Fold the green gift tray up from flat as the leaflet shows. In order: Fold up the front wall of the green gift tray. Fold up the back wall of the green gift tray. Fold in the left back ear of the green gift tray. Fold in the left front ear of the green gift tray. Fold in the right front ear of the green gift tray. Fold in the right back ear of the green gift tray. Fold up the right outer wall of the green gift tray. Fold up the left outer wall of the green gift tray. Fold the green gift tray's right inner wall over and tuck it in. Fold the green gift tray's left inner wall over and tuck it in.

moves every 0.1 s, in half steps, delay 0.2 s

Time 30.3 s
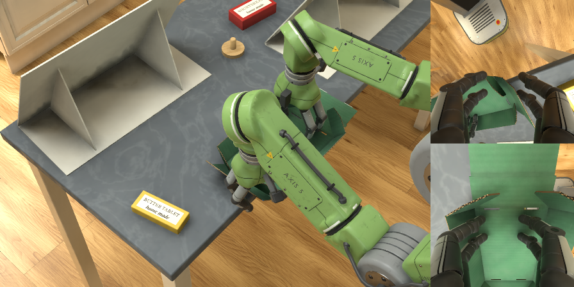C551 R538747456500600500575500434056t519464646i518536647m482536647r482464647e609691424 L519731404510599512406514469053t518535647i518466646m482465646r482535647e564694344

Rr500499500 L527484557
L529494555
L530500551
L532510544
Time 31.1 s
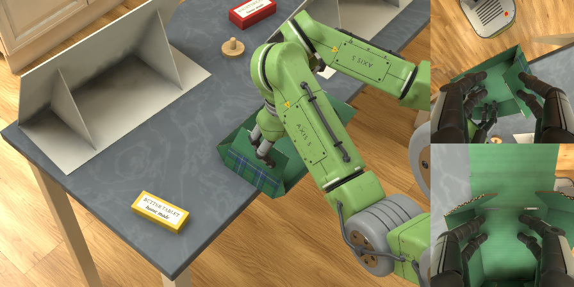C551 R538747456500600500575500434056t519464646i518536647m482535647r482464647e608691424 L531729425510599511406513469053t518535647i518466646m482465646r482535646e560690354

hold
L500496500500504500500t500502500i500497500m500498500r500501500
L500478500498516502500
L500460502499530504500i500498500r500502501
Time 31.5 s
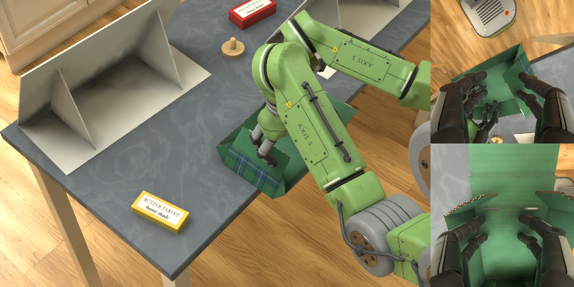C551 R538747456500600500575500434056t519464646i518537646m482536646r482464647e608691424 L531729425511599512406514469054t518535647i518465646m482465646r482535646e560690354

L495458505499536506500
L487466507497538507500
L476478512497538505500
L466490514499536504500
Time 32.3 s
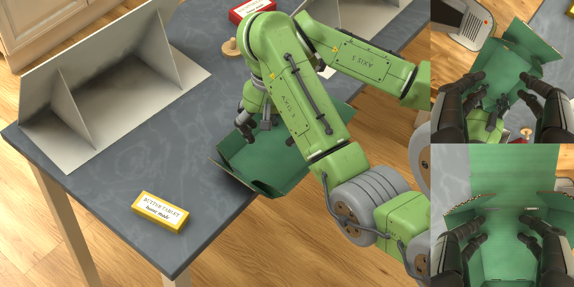C551 R538747456500600500575500434057t519464646i518537646m482536646r482464647e608691424 L523719428508600505402507516058t518537647i518463646m482463646r482537647e555684363

R506436501496532501500i500499500r500501500 L493572497499536506500
R515426501494534501500i500496499 L502580498499536506500
R532436507494534501500 L503580497500538508500
R551454517494534499500i500497500 L503572497500536508500
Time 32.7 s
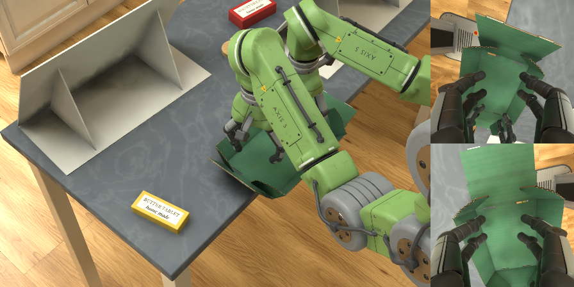C551 R540738456499600497560499420060t519464646i518540647m482536647r482463647e609690424 L518733429504600501411503546058t518537647i518463646m482463646r482537647e553692365

R565474526494534499500 L504558499501526506500
R572492531494534499500i500499500 L504540499501514504500
R574500531494534499500 L504522499500506502500
R574504527494534499500
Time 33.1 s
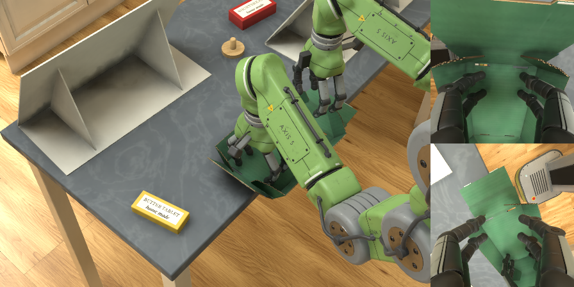C551 R551729460496600494537495407056t519464646i518536647m482536647r482464647e615687424 L518747429500600500424500565058t518537647i518463646m482463646r482537646e555699363

R572512521494534499500 L503516495
R571522517496534499500
R567536506496534499500 Li500501501m500499501
R559548497494534499500
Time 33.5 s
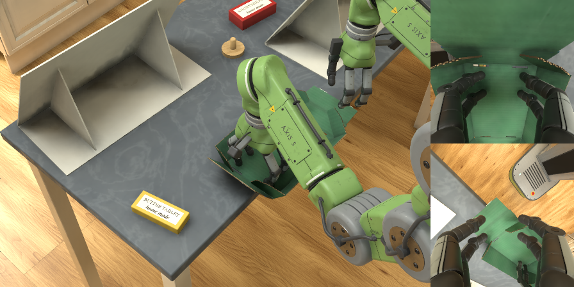C551 R568731465493599490512491401056t519464646i518536647m482536647r482464647e624689421 L518747429500600500425500566059t518537647i518463646m482463646r482537646e555699363

R542560495496534499500 Lr500501501
R522568497496530501500
R510560498498518500500 Lm500499501
R502542498 Li500501502
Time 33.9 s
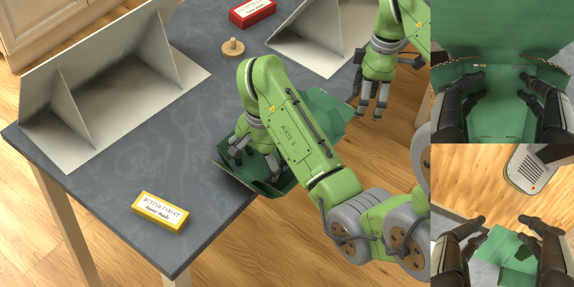C551 R579743465490599489486487402056t519464646i518536647m482536647r482464647e632695415 L518747429500600500425500566058t518537647i518463646m482463646r482537646e555699363

R490522492500502500500
R483506481
R481500478 Lm500499501
R483496481 Lr500502501
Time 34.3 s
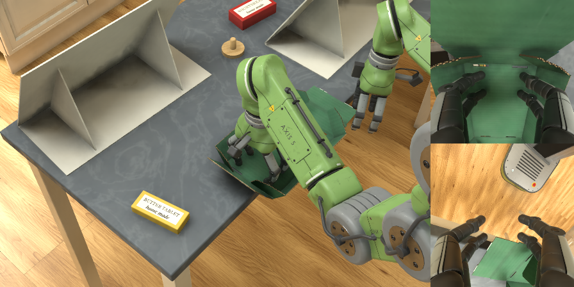C551 R578751464489599488480486403056t519464646i518536647m482536647r482464647e634699413 L518747429500600500425500566059t518537647i518462647m482463646r482536646e555699363

R486486485 Li500502501
R489474488
R492464492
R490456494500498500500
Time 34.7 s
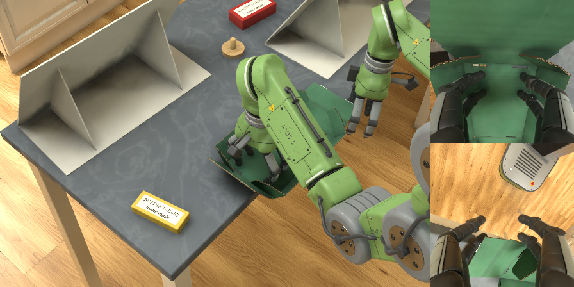C551 R575748460489599488480486403056t519464646i518536647m482536647r482463647e634699413 L518747429500600500425500566058t518537647i518463647m482463647r482537647e555699363

R481454498500492500500 Lm500498501
R470452503502484500500r500502499
R460452503502480502500
R454454496500480502500
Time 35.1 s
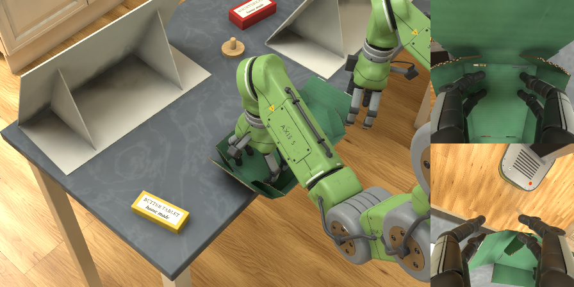C551 R573740459489599488483487402056t519464646i518536647m482536647r482463647e633696414 L518747429500600500425500566058t518537647i518463647m482464647r482537647e555699363

R449460491500480502500
R444468488503480503500
R441476484503480503500 Lr500502500
R440484481501480504500 Li500502500
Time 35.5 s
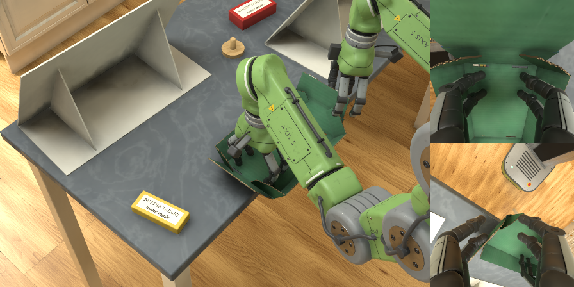C551 R562729458490599488500488401056t519464646i518536647m482536647r482465646e626692419 L518747429500600500425500566058t518537647i518463647m482464647r482537647e555699363

R441494476500484502500 Lr500503500
R449502472500488502500r500500501 Lm500497500
R458510466
R466514467500498502500 Lr500502501
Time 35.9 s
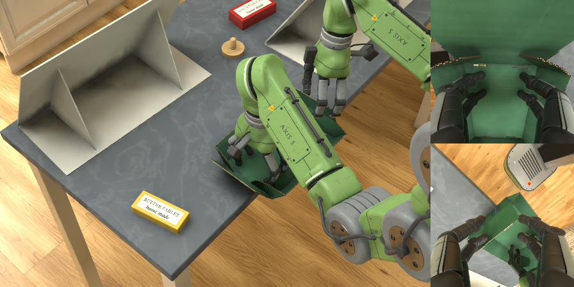C551 R549727453490599488513489401056t519464646i518536647m482536647r482464646e618690423 L518747429500600500425500566058t518537647i518463647m482464647r482537646e555699363

R476510477 Lm500497501
R487500489500496500500i500496499 Li500502501
R495480495502484498500r500503500
R498460500503470497500i500499500 Lm500496501
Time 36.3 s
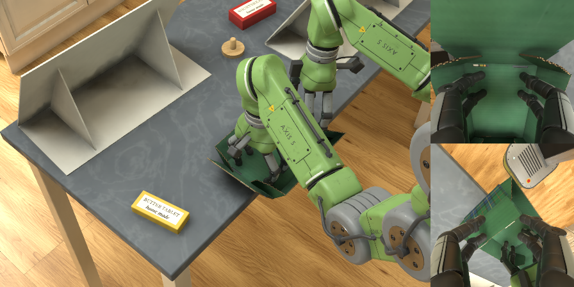C551 R543729448490599489514490402058t519464646i518538647m482536647r482462647e614692423 L518747429500600500425500566058t518537647i518463646m482464646r482537646e555699363

R499454504503464497500
R497460507503462495500 Li500503501
R490476502505464493500r500500499
R484492500505464495500
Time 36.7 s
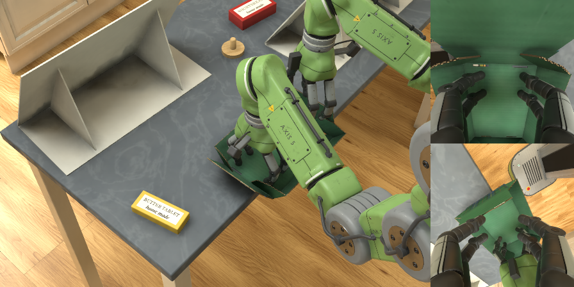C551 R542721448494599489536492407056t519464646i518536646m482536647r482465647e612686423 L518747429500600500425500566059t518537647i518462646m482463646r482537646e555699363

R486504511505464495500r500499500 L503516495r500502501
R495514522505464495500
R498530521503464497500 Lr500503502
R499540515503466497500 Lm500496501
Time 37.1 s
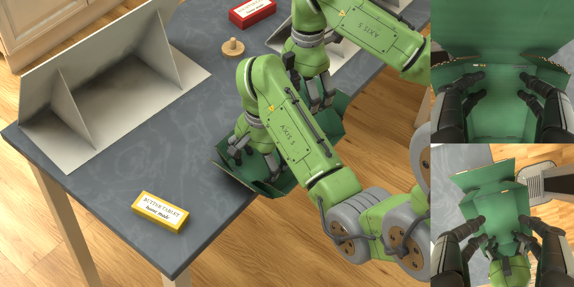C551 R540720450502600492560493420056t519464646i518536646m482536647r482464647e607679425 L518747429500600500425500566059t518537647i518462646m482463646r482537646e555699363

R499526506503480497500 Li500504501
R500508502
hold
Lr500504501
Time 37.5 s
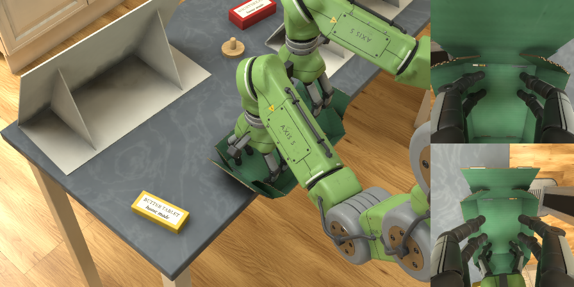C551 R540726453505600495575493434056t519464646i518536646m482536647r482464647e605680426 L518747429500600500425500566059t518537647i518462647m482463647r482536647e555699363

hold
Li500504501m500497501
R498500500
Li500505500r500504500
R498500500
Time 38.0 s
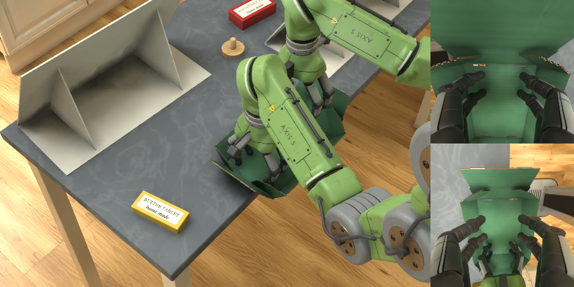C551 R540726453505600495574493433056t519464646i518536646m482536647r482464647e605680426 L518747429500600500425500566059t518537647i518462647m482463647r482537647e555699363

hold
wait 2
Rt500497501i500504501m500503501r500497501
Rt500480501i500521501m500520501r500480501 Lm500497500
Rt500456495i500545495m500544495r500456495
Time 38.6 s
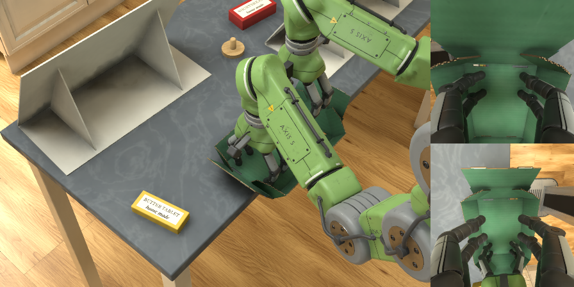C551 R540726453505600495574493433056t519464646i518536647m482536647r482464647e605680426 L518747429501600500425500566058t518537647i518463647m482463647r482537647e555699363

Rt500446483i500555484m500553485r500446485
Rt500459480i500545480m500545480r500455480
Ri500525485m500526485
Rt500489492i500510493
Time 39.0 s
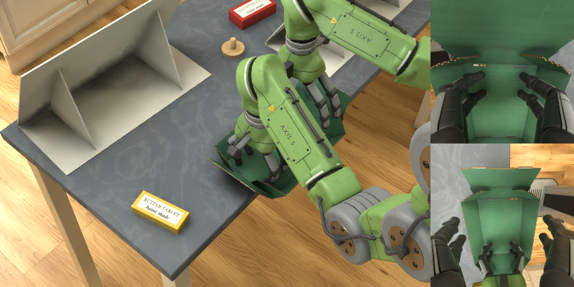C551 R540726453505600495574493433126t519412637i518586639m482584640r482415640e605680426 L518747429500600500425500566058t518537647i518463646m482463646r482537646e555699363

Rt500493494
Rt500498498
R500502498
R498522500497500497500 Lr500503501
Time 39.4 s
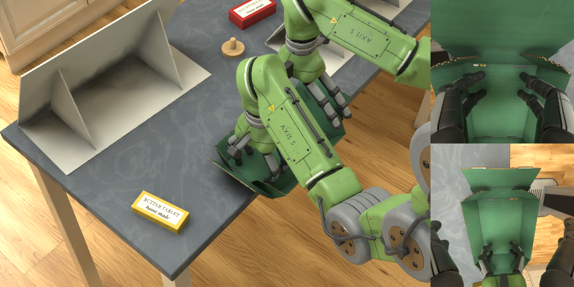C551 R540726453505600495574493433126t519399628i518602629m482603628r482399629e605680426 L518747429500600500425500566058t518537647i518463646m482463646r482537646e555699363

R497550503492498490500 Lm500497501
R497566503490500490500
R497570503492500493500
R505556497500500502500
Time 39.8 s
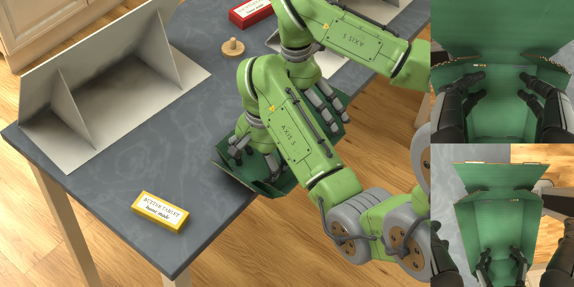C551 R539733453510599491574486434126t519399627i518602629m482603628r482399629e603681427 L518747429500600500425500566058t518537647i518463646m482463646r482537646e555699363

R513534487510500510500 Lm500497501
R517516484514500515500
R519510483514500515500 Li500506501
R515508486513500513500
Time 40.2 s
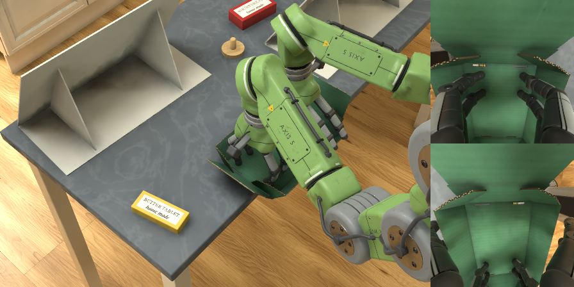C551 R540743452507600494574490434126t519399627i518602629m482603628r482398629e605687426 L518747429500600500425500566059t518537647i518462646m482462647r482537646e555699363

R512504489511500512500 Lr500503501
R507500494506500509500
hold
Rr500499499
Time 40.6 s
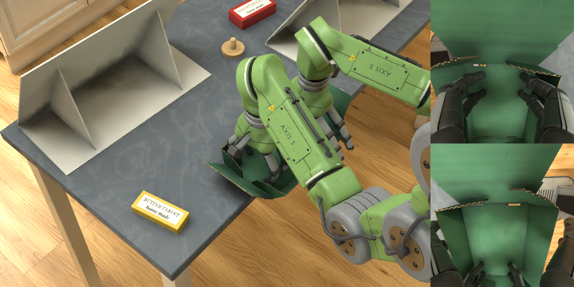C551 R543744450497600503575504434126t519399627i518602629m482603628r482398629e615692420 L518747429500600500425500566058t518537647i518463647m482463647r482537647e555699363

Li500505500
Rt500501501i500499501m500498501r500499500
R498500500t500507505i500492505m500492505r500499500
R495500503t500512509i500487508m500487508
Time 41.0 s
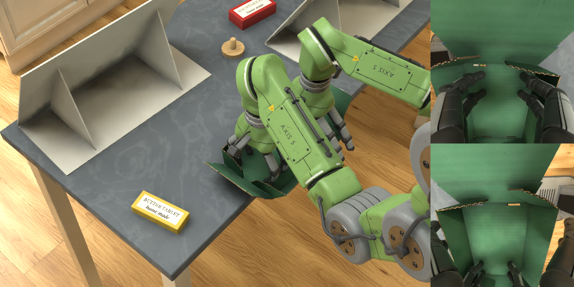C551 R543744450496600503575505434126t519399627i518602629m482603628r482398629e617693420 L518747429500600500425500566058t518537647i518463647m482463647r482537647e555699363

R495500503t500499498i500488507m500487508
R495500503500500498500i500489507m500488508r500501500
R495500505499500496500t499503502i500501499m500501499r500503501
R493498506497500497500t500512509i500491505m500491505r500511508
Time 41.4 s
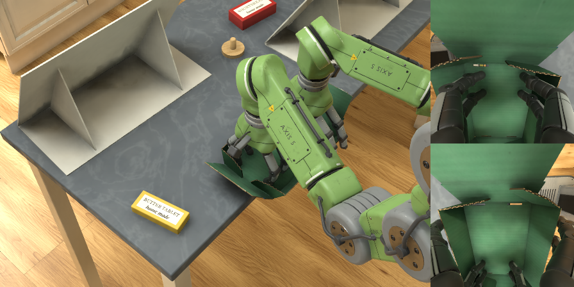C551 R543744450496600503575505434126t519402630i518591636m482590636r482397629e616693420 L518747429500600500425500566058t518537647i518463647m482463647r482537647e555699363

R493498506t500519511i500480508m500479508r500521513 Lr500502501
R495498505497500497500t500518510i500473511m500471511r500525515
R495500505497500497500i500478507m500477507r500520510
R495502505t500524510i500470508m500470508r500532509
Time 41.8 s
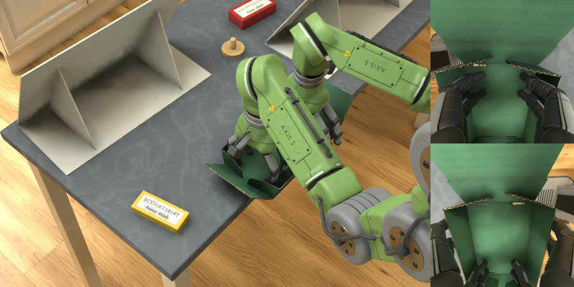C551 R541743451498600501575502434126t519415638i518578642m482578642r482411638e613691421 L518747429500600500425500566058t518537647i518463647m482463647r482537647e555699363

R497504505500500498500t500523509i500473506m500473506r500531507
R497504505i500471506m500471506r500526506
Rt500513505i500479505m500479505r500515505 Li500503500r500501500
R498506502t500508503i500488504m500487504r500507503 Lm500495500
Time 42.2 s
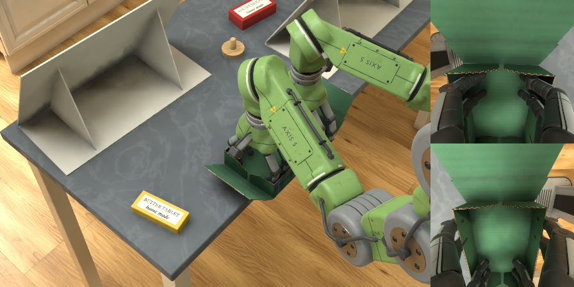C551 R541742452500600501575501434126t519426645i518569647m482569647r482426644e611691423 L518747429500600501425499566057t518537647i518464646m482464647r482538647e555699363

Rt500503502i500495503m500494503r500500501 Lt500499500i500504500m500498500r500499500
Rt500500501i500499501m500499501r500497499 L502504498498488498500t500493500i500508500m500506500r500493499
Rt500499500i500501500m500500501r500496498 L502486498497472497500t500488500i500512500m500512500r500488499
Ri500501500m500501500r500495498 L500464498499464496500t500488500i500511500m500512500r500488500
Rt500500499i500501500m500501500 L502446498501462496500t500495500i500505500m500505500r500490500
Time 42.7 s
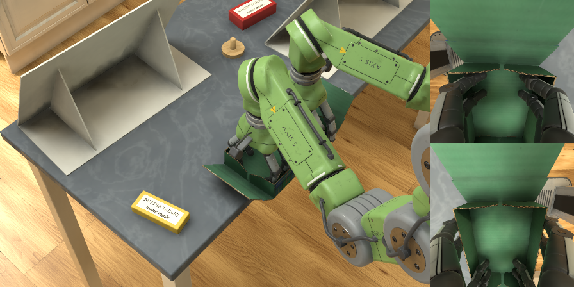C551 R540743452500600501575501434126t519423645i518572647m482572647r482423644e611690423 L518747429500600500423500564052t518535647i518467646m482464646r482537647e555699363

Rr500497499 L501440496501464496500t500496500i500503500m500505500r500495500
Rt500499500i500499500m500499500r500498499 L501440494499464496500t500498500i500502500m500502500r500498500
Ri500500499m500500499r500498499 L495442489499462496500t500492498i500511497m500511497r500491497
Ri500501500m500501500r500498499 L488446482499462496500t500499500i500501500m500501500r500499500
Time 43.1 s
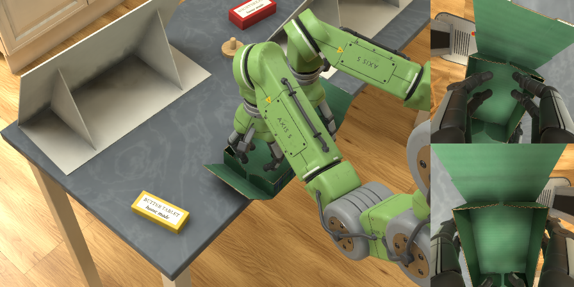C551 R540743452500600500575500434126t519422643i518576645m482576645r482418642e611690423 L518737428503600501409502541032t518524647i518476646m482475647r482524647e554695363

Ri500501500 L479458472499464494500m500499501r500500501
Rm500499500 L475472461499464494500
Rt500505502i500490504m500489504r500507503 L473484453499462496500
Rt500511504i500476507m500477507r500517507 L474490448499462496500
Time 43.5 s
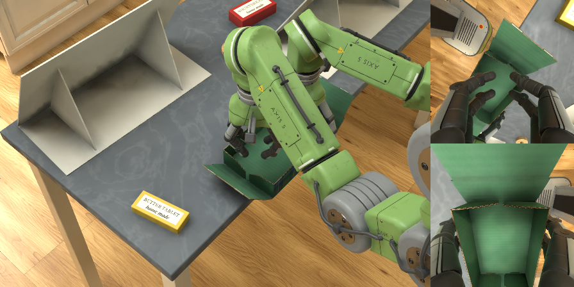C551 R540743452500600500575500434126t519420643i518578645m482577645r482416641e611691423 L515725424505600502401505513025t518521646i518480646m482479646r482521646e553688363

Rt500519506i500465507m500467507r500528508 L474494446499464496500
Rt500514505i500477505m500477505r500520506 L474500446500464498500
Rt500509503i500487503m500487503r500512504 L476502448500464498500
Rt500505502i500494502m500493502r500505502 L476502448499464496500
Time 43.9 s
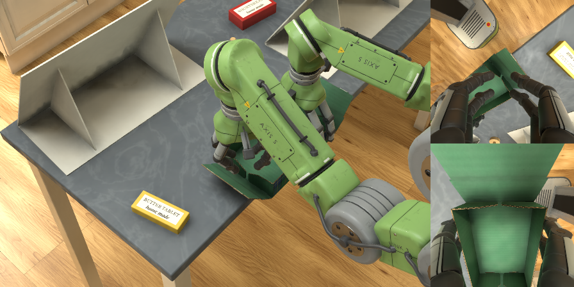C551 R540743452500600500575500434126t519424645i518569647m482569648r482423643e611690423 L509723413508600504402508484027t518522647i518478646m482478647r482522647e553685356

Rt500502501i500497501m500497501r500501501 L474508448499464496500
Rt500501501i500500501m500500501r500499500 L475514450499464496500
Rt500501501i500501500m500501500r500497499 L475522454499464496500
Rt500501501i500501500m500501500r500497499 L476530458500464498500
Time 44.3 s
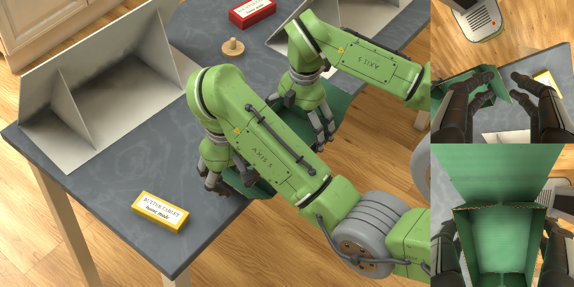C551 R540743452500600500575500434126t519422644i518571647m482570647r482423643e611690423 L504724402509599507410511457027t518522647i518478646m482478647r482522647e554685351

Rt500501500i500501499m500501499r500497498 L481542469500462498500
Ri500502499m500502499r500497498 L487548480500464498500
L493544489500476498500
Rr500498499 L502534498500490500500
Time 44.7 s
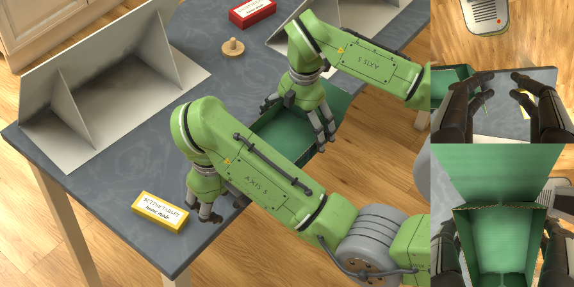C551 R540743452500600500575500434126t519420644i518574646m482574646r482419642e611691423 L499729394510599509424513437027t518522647i518478646m482478647r482522647e555688347

Ri500501500m500501500 L515520511
Rt500500501 L529506528
Rt500502501i500496502m500496502r500502501 L533496538498500502500
Rt500508503i500483505m500483505r500512505 L532488542495500505500
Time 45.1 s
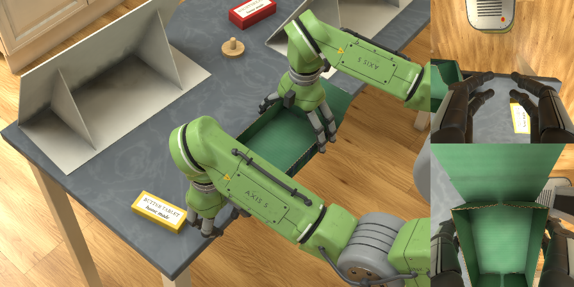C551 R540743452500600500575500434126t519421643i518576645m482576645r482417640e611691423 L498738393510599511434514426027t518522647i518478646m482478647r482522647e556692346

Rt500516505i500470507m500470507r500524508 L527484545493500508500
Rt500519506i500469506m500468506r500527508 L519482549492500508500
Rt500513504i500482504m500482504r500517505 L515482550490500508500
Rt500507503i500491503m500491503r500509504 L515482550490500508500
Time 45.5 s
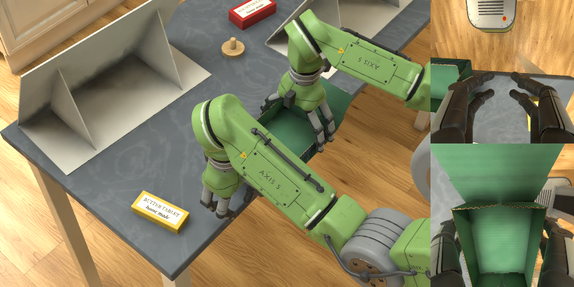C551 R540743452500600500575500434126t519423644i518569647m482569647r482423643e611691423 L504737402506600507434509426027t518522647i518478646m482478647r482522647e558691348

Rt500504502i500496502m500496502r500503502 L517484549493500506500i500499501
Rt500502501i500499501m500499501r500500501 L521484549
Rt500501501i500501500m500501500r500498500 L524490542
Rt500501501i500501500m500501500r500498499 L526500535
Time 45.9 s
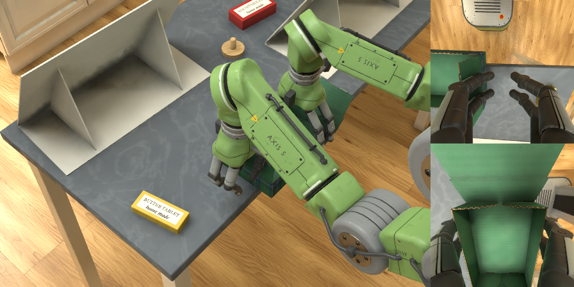C551 R540743452500600500575500434126t519423644i518570647m482570647r482423643e611690423 L507733412500600500434500425027t518522647i518479646m482478647r482522647e555688355

Rt500501501i500501500m500501500r500498499 L524510525
Rt500501500i500502499m500501499r500498498 L518518516m500499500
Rm500501499r500497498 L510526508i500497500m500498500
Rm500501499 L507532503i500496500
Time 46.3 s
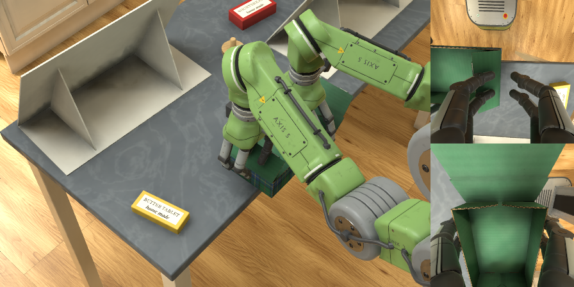C551 R540743452500600500575500434126t519420644i518574646m482574646r482420642e611691423 L512733421500600499434500425026t518522647i518480646m482479646r482522647e555687359

Ri500502499m500502499r500498499 L504532501
Rm500502499 L502532500m500498501
Rt500501501m500501500 L502530500i500501500
Rt500505502i500494502m500494502r500505502 L502524500
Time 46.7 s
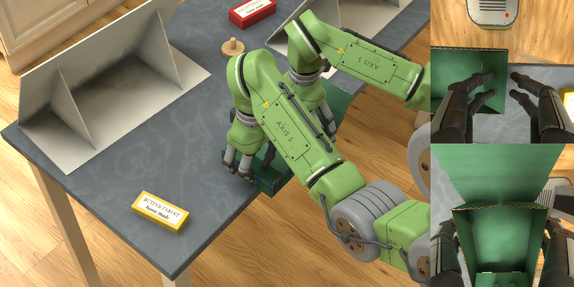C551 R540743452500600500575500434126t519421643i518576645m482575645r482417640e611691423 L514739423500600500434500425029t518522647i518477646m482478646r482522647e555689359

Rt500506503i500493503m500492503r500507503 L502514500
Rt500508504i500491504m500491504r500509505 L502496498m500501500
Ri500493503 Li500501500
Rt500507503m500495502r500503502
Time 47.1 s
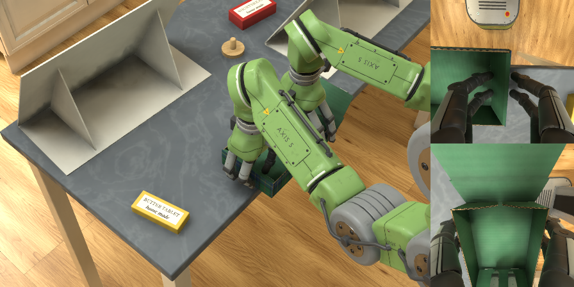C551 R540743452500600500575500434126t519422644i518574646m482573646r482420642e611691423 L514744423500600500434500425028t518522647i518477646m482476647r482522647e556691359

Rm500494502 Li500502500m500502500
Ri500494502
Lm500503499
R503498497 L500494498i500502500
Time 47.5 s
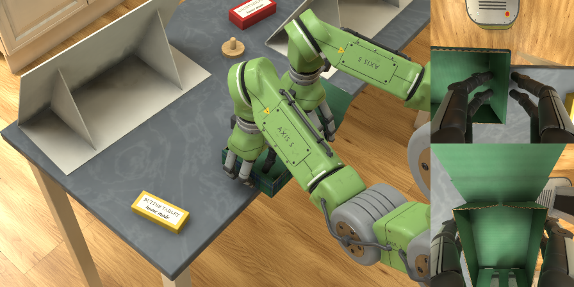C551 R540743452500600500575500434126t519423645i518573646m482573647r482422643e611691423 L514743423500600500434500425029t518522647i518477647m482476647r482522647e556691359

R503494497 L500490498m500503499
R504492499 L502500500i500502499m500503499
Rt500505502i500496501m500497501r500501500 L504514499
Rt500504502i500498501m500498501r500499500 L502512500i500502499
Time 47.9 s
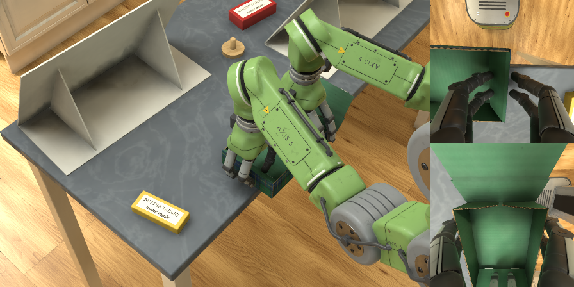C551 R540743452500600500575500434126t519423645i518573646m482572647r482422643e611690422 L514743423500600500434500425028t518522647i518477647m482477647r482522647e556690359

R502500500t500503502i500499501m500499501r500497499 Li500501500
Ri500500501m500500501r500497499
Rt500503501 L502500498
Ri500499500m500499500 Lm500500501
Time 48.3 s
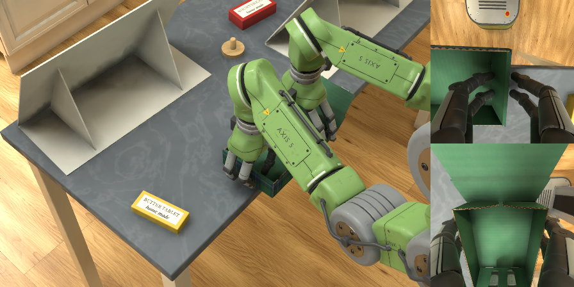C551 R540742452500600500575500434126t519422645i518575646m482574646r482421643e611690422 L514744423500600500434500425026t518522647i518479646m482479646r482522647e556691359

Li500500501
Rt500502501m500499500
R504498499r500499499
Rt500503501i500497501m500497501r500501500 Li500499500
Rt500502501i500498501m500498501r500501500
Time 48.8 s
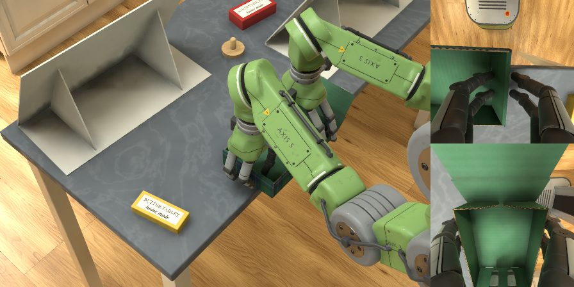C551 R541742452500600500575500434126t519423645i518575645m482575646r482419642e611690422 L514744423500600500434500425027t518522647i518479647m482479647r482522647e556691359

R502498498 Lm500499500
Ri500499501r500499500
Rt500501500m500499500 Lt500495500i500506500m500501500r500494500
Ri500499500m500499500 Lm500501500
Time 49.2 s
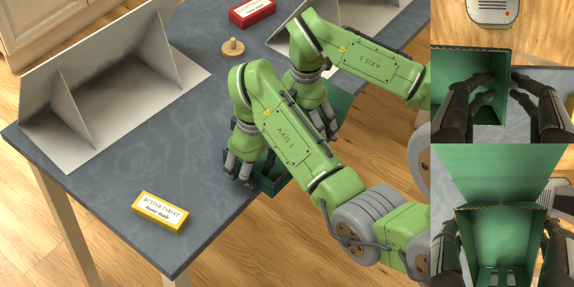C551 R541742452500600500575500434126t519423645i518575646m482575646r482420642e611690422 L514744423500600500434500425028t518522647i518478647m482478647r482522647e556691359

Rm500501500r500499500 Lt500495500i500501500r500494500
Rt500502502i500499501m500499501r500501501 Lt500501500
Ri500499501 Lt500489495i500519492m500517494r500484493
Rt500502501 Lt500477489i500537481m500533484r500468482
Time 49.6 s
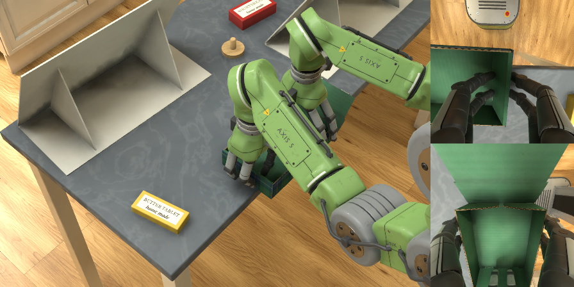C551 R541742452500600500575500434126t519424645i518575646m482575646r482418642e611690422 L514744423500600500434500425022t518518647i518480647m482479647r482517647e556691359

Lt500468482i500544471m500542473r500457470
Li500537476m500534479r500460473
Li500531480m500529483r500465476
Lm500529482
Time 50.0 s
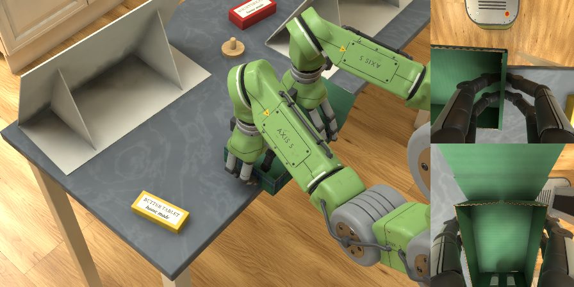C551 R541742452500600500575500434126t519424645i518575646m482575646r482419643e611690422 L514745422500600499434500425000t518509643i518494642m482493641r482508643e556691359

Li500532478
Li500533477m500531480
hold
L502498500t500481490i500528484m500525486r500471482
L500502498t500485493i500522489m500519491r500477488
